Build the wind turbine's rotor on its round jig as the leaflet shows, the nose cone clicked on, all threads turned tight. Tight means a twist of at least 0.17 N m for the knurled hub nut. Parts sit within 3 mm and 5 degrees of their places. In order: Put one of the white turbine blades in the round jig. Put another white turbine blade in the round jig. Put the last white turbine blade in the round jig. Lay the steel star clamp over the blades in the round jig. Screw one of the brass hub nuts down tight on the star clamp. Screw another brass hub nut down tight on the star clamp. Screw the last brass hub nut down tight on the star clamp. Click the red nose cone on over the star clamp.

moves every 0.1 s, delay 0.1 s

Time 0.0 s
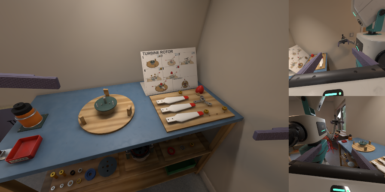C538 R567559274401511503505523597128e626578203 L459530284599511510511492401128e388594252 E506538

hold
L500498497500500501500
L499494493500500503500
L498487485500500507500
L497480476500501512500
L497476471500501514500
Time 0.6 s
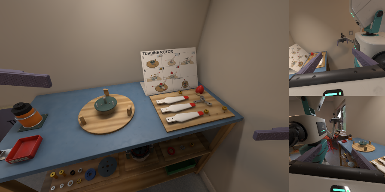C538 R567559274401511503505523597128e626578202 L458526279598519510511493401128e384588254 E506538

L496475471500501514500
L497479476501501511500
L498486484501501507500
L499493491500501503500
L499497497
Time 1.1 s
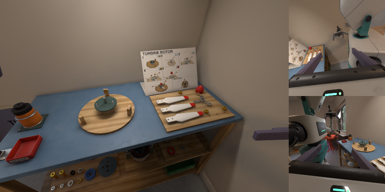C538 R567559274401511503505523597128e626578203 L456515267592539509511496401128e368560252 E506538

L500499500500500500500
hold
hold
B505500502
B517500507
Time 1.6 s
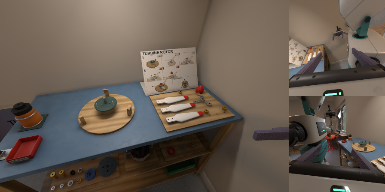C538 R567559274401511503505523597128e626578203 L456515266592539509511496401128e368558252 E506538

B533500512
B546501517
B552501519
B551501519
B544501517
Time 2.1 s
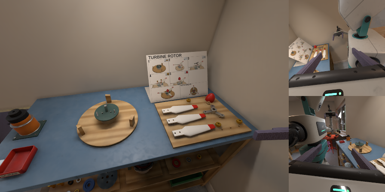C538 R567559274401511503505523597128e626578198 L456515266592539509511496401128e368558249 E506538

B532500513
B516500506
B503500506
B498500515
B499500530
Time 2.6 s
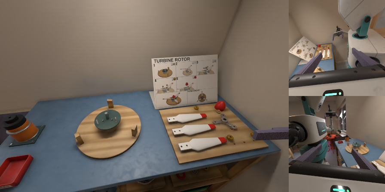C538 R567559274401511503505523597128e626578202 L456515266592539509511496401128e368558253 E506538

B502500544
R499500502 L499501501 B504500555
B504500564
B504500569
B504500572
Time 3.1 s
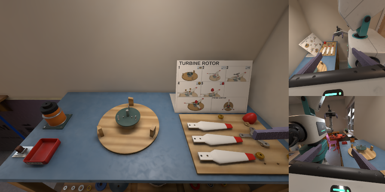C538 R567559274401511503505523597128e626578199 L456515266592539509511496401128e369559255 E506538

B504501571
B504501567
B503500560
B503500551
B502500540
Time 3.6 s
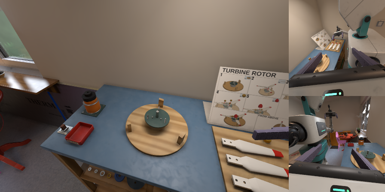C538 R567558274401511502505523597128e626578200 L456515266592539509511496401128e369559254 E506538

B501500526
B501500512
R501500499
hold
hold
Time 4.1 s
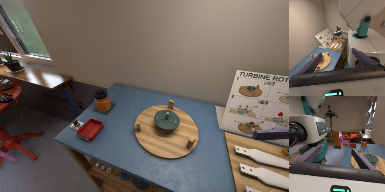C538 R567558274401511503505523597128e626578203 L456515266592539509511496401128e368559251 E506538

hold
hold
E499500
E486502
E458505
E426510
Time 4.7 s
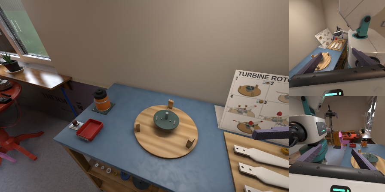C538 R567558275401511501504523597128e627578204 L456515266591539510513496401128e368559250 E505538

E401513
E395514
E410511
E441507
hold
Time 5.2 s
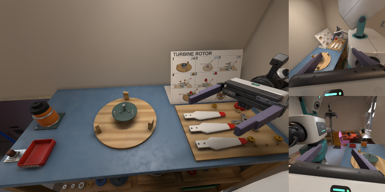C541 R539557301411511456460523588128e624577265 L444514242577539550556496417128e372557188 E478541

hold
hold
hold
hold
hold
R501495498501502499500
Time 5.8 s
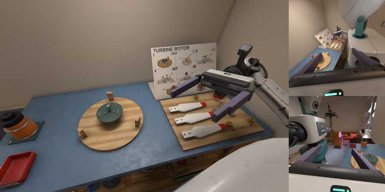C542 R531557304416511447451523584128e620576277 L443514236571539558564496424128e377557175 E472542

R502488496502504498500
R504478493504507497500
R505468491505511495500
R506462489505513494500
R507459488506513493500
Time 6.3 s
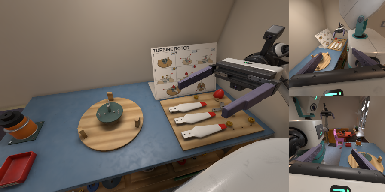C542 R533545301410520461465520591128e621577274 L443514236571539558564496424128e377557175 E472542

R508457488506514493500
R508457488505514493500
R508459488504513494500
R507464490504511494500
R505474493503508496500
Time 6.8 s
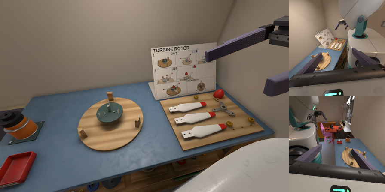C542 R537523295407536488493513599128e624568278 L443514236571539558564496424128e377557175 E472542

R503484496501505498500
R502493498500502499500
hold
hold
hold
hold
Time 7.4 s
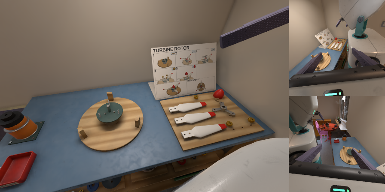C542 R539517293408539495500512599128e625560282 L443514236571539558564496424128e377557175 E472542

L499499501500500499500
L498497504501501498500
L497495507501501496500e499505507
L497494509501501494500e499508510
Re502498497 L496492511502502492500e500509512
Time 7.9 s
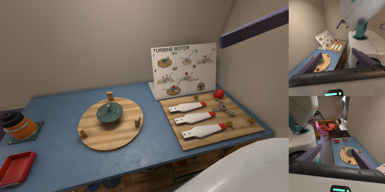C542 R539517293408539495500512599128e625560282 L442512238574535558563494423128e377558176 E472542

L494490514502502491500e500511514
L493490518502502490500e500511518
L494489522502503489500e500512521
L494489525502504489500e500512524
L495490529501504488500e501512527
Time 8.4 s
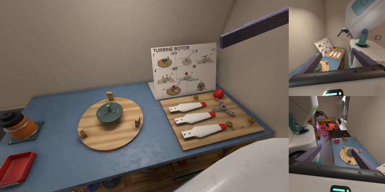C542 R539517293408539495500512599128e625560282 L439507248582519554557485419128e377564185 E472542

L498491533500504488500e502512530
L501492537500504488500e504511532
L505494540500505488500e506511535
R500500500 L511496544499505489500e507509537
L518498547497505491500e508505539
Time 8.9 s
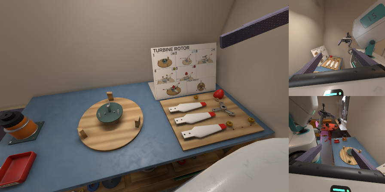C542 R539517293408539495500512599128e625560282 L440502268589500546544474414128e379570202 E472542

L525501548497506493500e510502541
L534504549497506495500e512500542
L543508549496506497500e513497541
L552511546496506499500e515493541
L559516543496506502500e517491540
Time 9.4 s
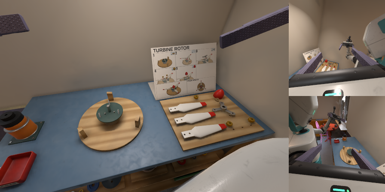C542 R539517293408539495500512599128e626560282 L459505294594494534529464411128e385570226 E472542

L565521538496505504500e519488539
L570526533497505507500e521486537
L572531527498505509500e522483535
L572536521499504511500e523482532
L569541515501503513500e523481529
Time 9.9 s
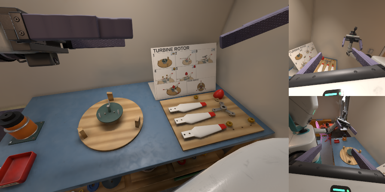C542 R539517293408539495500512599128e625560281 L497519313597507522523462410128e396563248 E472542

L565544510502503514500e524479527
L560547507503504514500e524479524
L554549504504503515500e524479521
L546550502505503515500e524481518
L538548500505503515500e522480515
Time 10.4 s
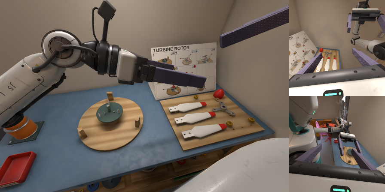C542 R539517293408539495500512599128e625560282 L530544317593532516525474407128e411552263 E472542

L530546500506502514500e521481513
L524543500506502513500e519484510
L518539500506502512500e519486509
L514534500506502511500e516487507
L510529501505502509500e513488505
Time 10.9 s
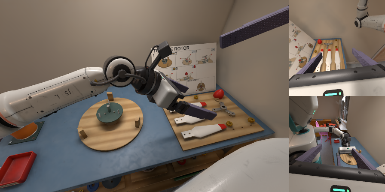C542 R539517293408539495500512599128e625560282 L545568317584552517525491404128e422543270 E472542

L506524501504502507500e511491504
L504518501503501506500
L502512501502501504500
L501505500
L500502500
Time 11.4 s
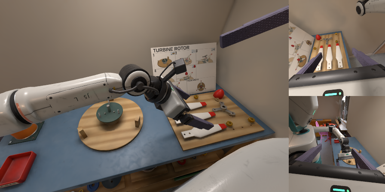C542 R539517293408539495500512599128e625560282 L548578318578560518522500403128e428539272 E472542

hold
hold
L501506499500500500492
L501513499500500500473
L501523499
L501532499500500500460
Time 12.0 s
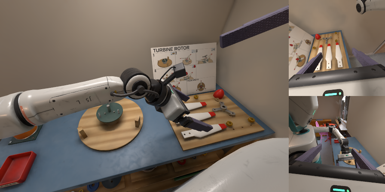C542 R539517293408539495500512599128e625560282 L548581317578560517522500402122e428541272 E472542

L502535499500500500480
L502536499501500500480
L502536499
L502534499500500500492
L501526499
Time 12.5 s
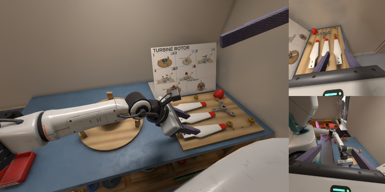C542 R539517293408539495500512599128e625560282 L549600317578560518522500402062e430551271 E472542

L501517500
L500508500
hold
hold
hold
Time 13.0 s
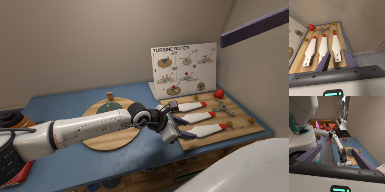C542 R539517293408539495500512599128e625560282 L549609316578560518522500402054e431557270 E472542

L502503501
L505507501500499501500
L507511502
L508513502
L507512501
L504508501
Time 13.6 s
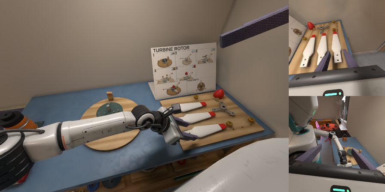C542 R539517293408539495500512599128e625560282 L552613317577561518523500403054e434558271 E472542

L502504501
hold
hold
L500500500500500500460
L500500500500500500460
L500500500500500500460
